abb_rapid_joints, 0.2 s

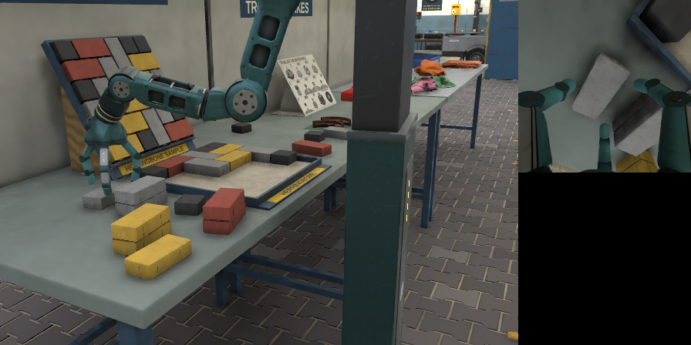R joints -20 11 95 -14 -68 -160, 492 121 51, 0 0 -100, -100 0 0, 98, tips 0 -57 152, 50 29 152, -50 29 152. Torso joints 787. Base. Camera -264 1046 414, 36 -89 -29, -93 -37 -2
MoveAbsJ [-19.6,11.1,94.9,-13.5,-68.0,-159.5], vmax, fine, tool0;
g_MoveTo 98.4;
Set_thumb [0.0,-57.4,152.5];
Set_index [49.9,28.8,152.3];
Set_middle [-49.9,28.8,152.3];
Set_torso [787.4];
Set_base [0.0,0.0,0.0];

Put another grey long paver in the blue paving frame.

MoveAbsJ [-19.6,10.7,91.8,-13.9,-64.8,-158.6], vmax, fine, tool0;
g_MoveTo 91.2;
Set_thumb [0.0,-52.3,152.5];
Set_index [44.4,25.8,152.3];
Set_middle [-44.4,25.8,152.3];
